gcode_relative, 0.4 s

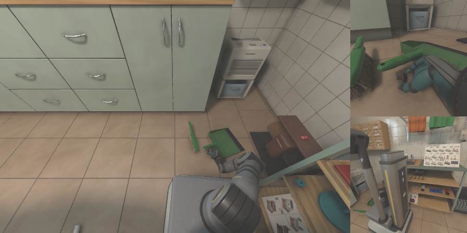R 486 -71 14, 40 61 -69, 84 -55 0, 20, tips 12 17 104, 13 62 105, 5 37 62. Base. Camera 16 165 1004, 63 6 -77, 9 -100 0

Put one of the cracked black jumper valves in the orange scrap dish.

G91 G1 X0.1 Y0.6 Z-0.2 A0.0 B0.0 C0.0 S12.9
M100 (thumb) 0.9 5.2 0.0
M100 (index) 0.2 -3.5 0.1
